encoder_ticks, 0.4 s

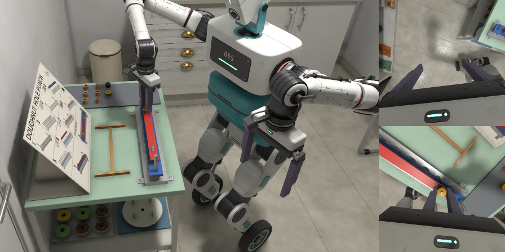R joints 119 45 -119 121 -76 74 69, 379 -186 89, 0 0 -100, 0 -100 0, 28. L joints 148 60 -130 80 114 -107 14, 430 449 300, 0 0 -100, 0 -100 0, 128. Torso joints 299. Base. Camera 998 816 972, -50 -59 -64, -79 61 6
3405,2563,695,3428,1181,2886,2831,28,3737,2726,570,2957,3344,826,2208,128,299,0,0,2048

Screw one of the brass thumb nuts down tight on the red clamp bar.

3410,2561,689,3429,1184,2882,2963,18,3737,2726,570,2957,3344,826,2208,128,298,0,0,2048
